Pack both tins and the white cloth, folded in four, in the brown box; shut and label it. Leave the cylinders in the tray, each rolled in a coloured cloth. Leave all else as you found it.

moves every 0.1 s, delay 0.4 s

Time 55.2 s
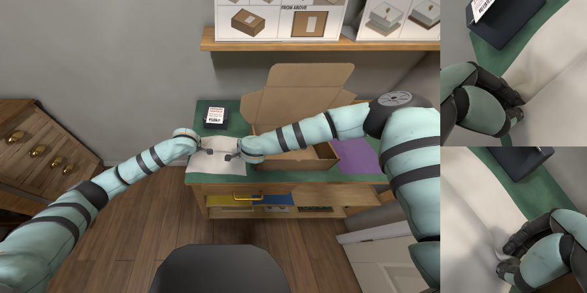C553 R522634343500600504499496600013t513529602i518555604m503555604e582548303 L476633347500600501501501400000t511458600i518452605m503452604e414598282 E500543

Rt501510497i500492498m500496499
R500501499t502514495i499489497m500496499
Rm500496499
R500502498t501508497i499490497m500496499
Rt500507497
Ri500490497m500497499
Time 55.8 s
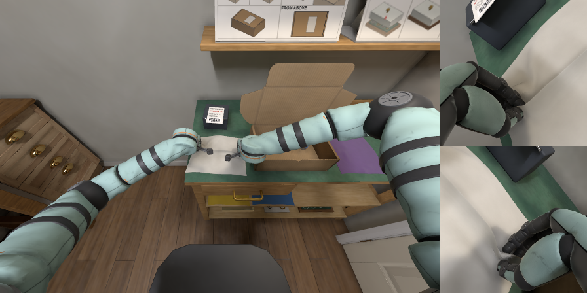C553 R522634343500600504499496600002t514537600i518552604m504552603e582548302 L476633347500600501500501400000t511458600i518452605m503452604e414598282 E500543

Rt501508497m500497500
R501502498m500497499
R501502498i500489496m500496499
Rt501509496
hold
Ri499488496
hold
Rm500496499
Rt501510496
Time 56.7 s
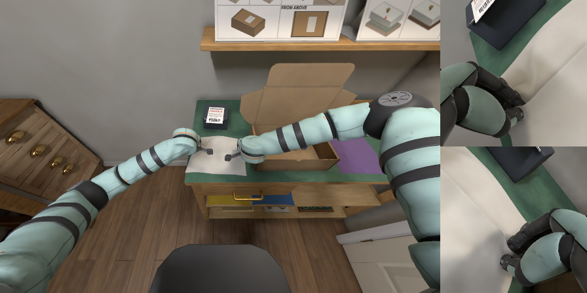C553 R522633343500600505499495600000t514539601i517550604m503548604e582548302 L476633347500600501500501400000t511458600i518452605m503452604e414598282 E500543

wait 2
R501500499m501495498 L500497499
R501496500 L500493500
R501489502499500500500t501511495 L500487500
R500483504i500487495 L500482499500499500500
R500481504 L499480499
R500481503 L499481499
R500480503 L500481500501500500500
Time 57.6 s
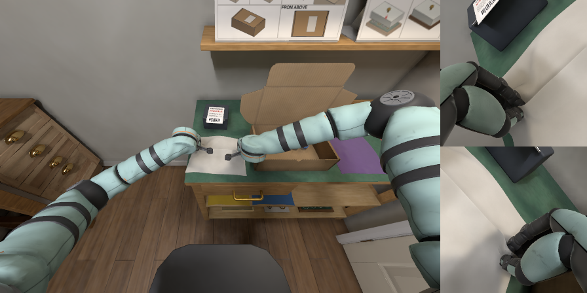C553 R523632343500600504499496600000t514539601i517550605m504547604e583546302 L476631347500600501501501400000t511458600i518452605m503452604e414598282 E500543

R500480503501500500500 L500480501502500501500
R500481502 L500481500
R501481502501500499500 L500481500502500500500
R501480503 L500480500
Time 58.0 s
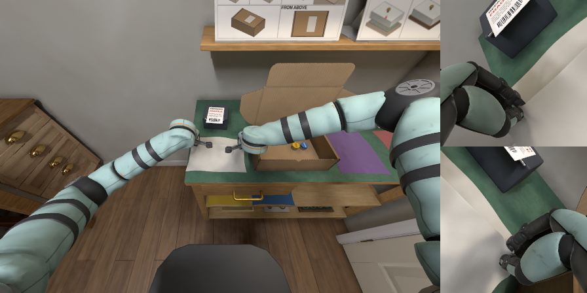C553 R523624345500600504499496600000t515539601i519549605m504547604e584541301 L476623347500600501501501400000t511458600i518452605m503452604e414595284 E500543

R500480502501500500500 L499480500502500500500
R500481502502500500500 L499481500502500500500
R501481502 L500480501502500500500
R500481502501500500500 L500481501502500500500
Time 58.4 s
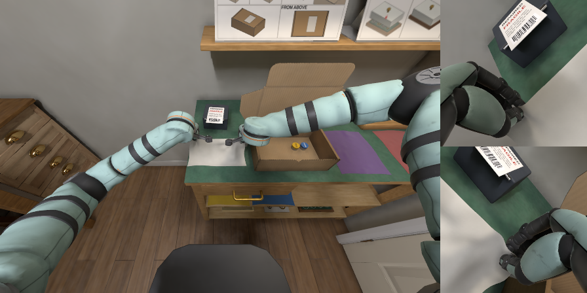C553 R523615347501600505499495600000t515539601i519549605m504547603e585535300 L476615348500600504501504400000t511458600i518452605m503452604e414593286 E500543

R500482502 L500483500e499491506
R500485502501500500500 L500485499501500500500
R500489501 L500488499
R500493500 L500493499501500500500
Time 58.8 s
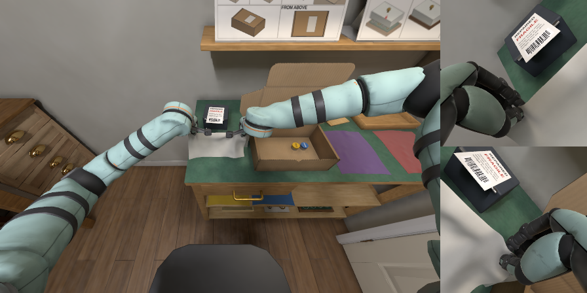C553 R523607348501600507498493600000t515539601i519549605m504547603e585530299 L476607348500600507501507400000t511458600i518452605m503452604e414590288 E500543

hold
hold
hold
hold
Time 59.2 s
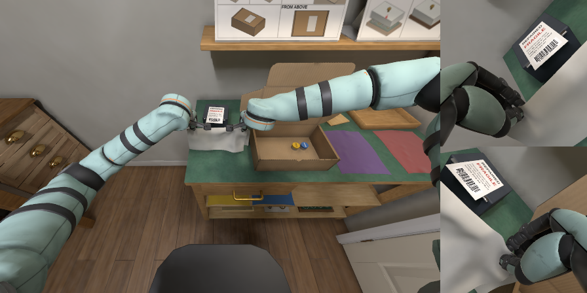C553 R523603349500600508498492600000t515539601i519549605m504547603e586528298 L476602349500600508501508400000t511458600i518452605m503452604e414587289 E500543

L500498499
hold
hold
hold
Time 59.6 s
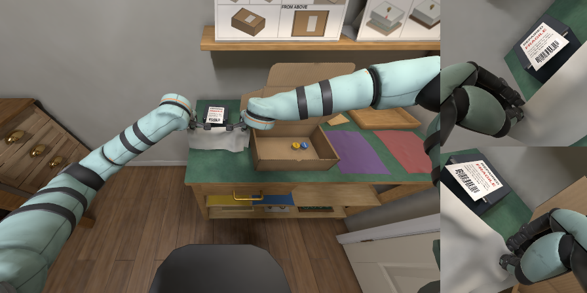C553 R523603349500600508498492600000t515539601i519549605m504547603e586528298 L476602349500600509501509400000t511458600i518452605m503452604e414587289 E500543

hold
hold
hold
hold
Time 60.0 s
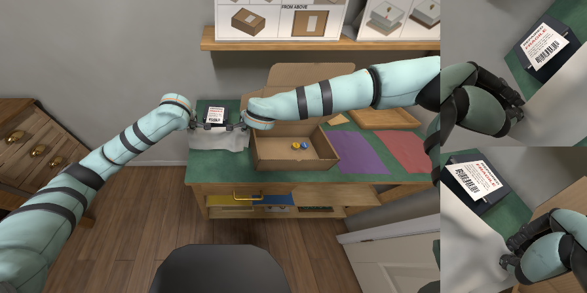C553 R523603349500600508498492600000t515539601i519549605m504547603e586528298 L476602349500600509501509400000t511458600i518452605m503452604e414587289 E500543

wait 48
R501501495502500500500 L501501494502500500500
R501504490504500500500 L501504490504500500500
R500507485505500500500 L500507486505500500500
R500509483506500500500 L499509483506500500500
R498511481507500501500e486492503 L499511482507500500500
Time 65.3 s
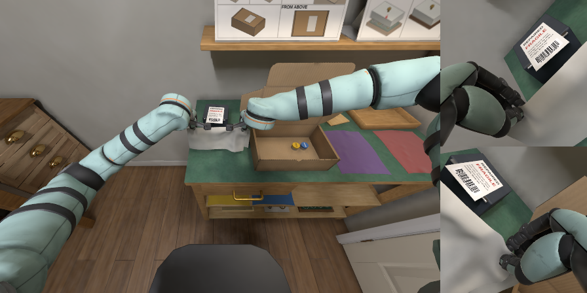C553 R523603349501600508498492600000t515539601i519549605m504547603e586528298 L476602348500600509501509400000t511458600i518452605m503452604e414588289 E500543

R493514479506499501500e442453501 L500511482507500500500
R492514480504499500500e384430489 L500510484506500500500
R503503492503502498500e389444477 L498509487504500500500
R508493502e442475481 L498507489504500500500
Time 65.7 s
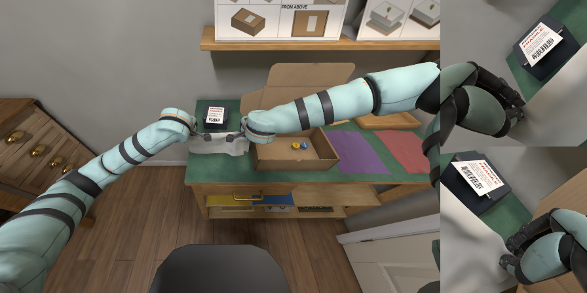C553 R523607343500599517498483599000t515539601i519549605m504547603e584527298 L476606343500598517501517402000t511458600i518452605m503452604e410593284 E500543

R505496501500502499500e483495494 L502504493
hold
hold
hold
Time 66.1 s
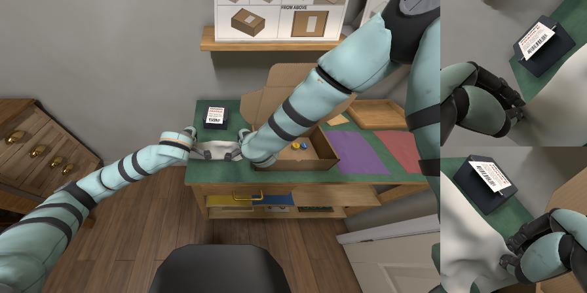C553 R523611338500597523498477597000t515539601i519549605m504546603e548506293 L476611337500597526501526403000t511458600i518452605m503452604e409598279 E500543

hold
hold
R500498498 L499499499
R500498499 L499499499
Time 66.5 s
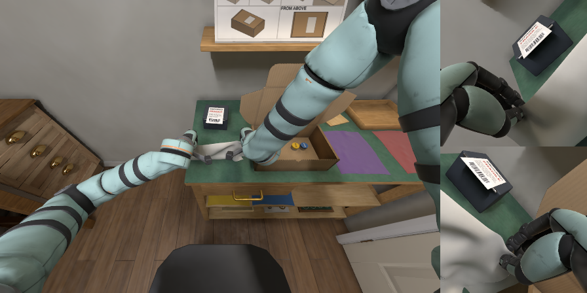C553 R522611339500597523499477597000t515539601i519549605m504546603e545505292 L476612336500596527501527404000t511458600i518452605m503452604e408598279 E500543

hold
R501498499501500500500
hold
hold
